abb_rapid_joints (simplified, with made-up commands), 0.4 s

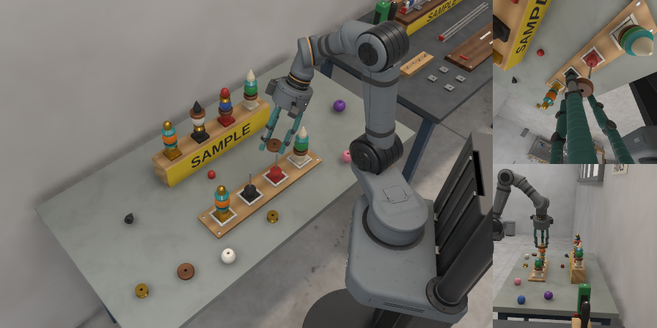R joints 63 -25 5 125 14 62 -37, 411 -208 1034, 26 32 -91, -55 -73 -41, 55. Torso joints 768. Base. Camera 276 707 2027, 14 -63 -76, -98 -22 0
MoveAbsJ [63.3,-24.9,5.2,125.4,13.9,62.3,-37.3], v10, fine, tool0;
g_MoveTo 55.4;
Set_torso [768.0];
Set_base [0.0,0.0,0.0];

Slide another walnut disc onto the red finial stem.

MoveAbsJ [65.1,-25.2,7.9,125.1,13.3,63.0,-42.5], v50, fine, tool0;
g_MoveTo 53.2;
